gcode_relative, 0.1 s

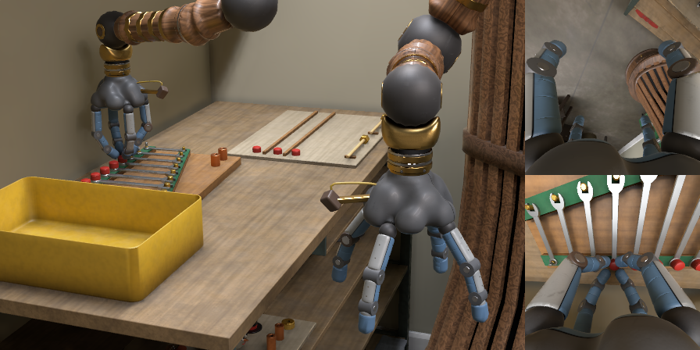R 564 -660 71, 0 0 -100, 100 1 0, 20, tips 0 -19 178, 20 1 178, 0 21 179, -19 0 178. L 477 328 105, 0 0 -100, 44 -90 0, 195, tips 0 110 179, 110 0 179, 0 -110 179, -110 0 179. Base. Camera 1157 1236 653, -43 -85 -32, -89 46 -2

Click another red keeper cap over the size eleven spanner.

T1 G91 G1 X-19.0 Y-0.2 Z4.8 A-0.1 B0.0 C1.0 S29.3
